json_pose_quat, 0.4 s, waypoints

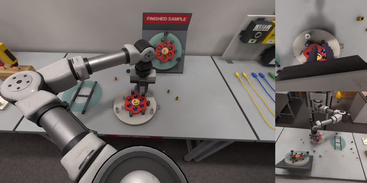R 652 -1 70, 0 0 -100, 0 -100 0, 25. Base. Head 3 50. Camera 247 3 549, 64 3 -77, 5 -100 0
{"arm": {"position": [0.652, -0.001, 0.070], "rotation": [0.000, 1.000, 0.002, 0.000], "gripper": 0.025}, "base": [0.000, 0.000, 0.000], "head": [0.046, 0.879]}

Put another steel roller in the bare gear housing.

{"arm": {"position": [0.677, 0.150, 0.094], "rotation": [0.001, 1.000, 0.003, 0.000], "gripper": 0.034}}
